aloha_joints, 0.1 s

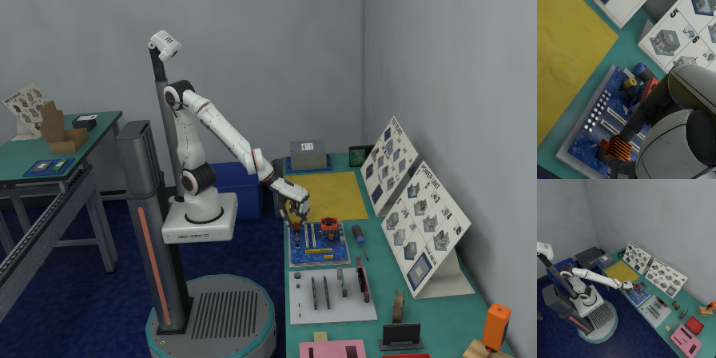R joints 39 -10 134 32 31 -81, 459 -226 58, 0 -15 -99, 100 1 0, 12, tips 21 43 176, 22 88 178, 10 64 89, -15 61 79, -31 59 72. Torso joints 429. Base. Camera 493 -1769 1048, -7 89 -46, 100 3 -9
[0.672, -0.171, 2.342, 0.557, 0.544, -1.419, 0.09, 0.021, 0.043, 0.176, 0.022, 0.088, 0.178, 0.010, 0.064, 0.089, -0.015, 0.061, 0.079, -0.031, 0.059, 0.072, 0.429, 0.000, 0.000, 0.000]

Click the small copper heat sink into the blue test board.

[0.667, -0.173, 2.344, 0.556, 0.540, -1.414, 0.00, 0.022, 0.059, 0.171, 0.024, 0.071, 0.173, 0.010, 0.064, 0.090, -0.015, 0.061, 0.079, -0.030, 0.058, 0.073, 0.429, 0.000, 0.000, 0.000]
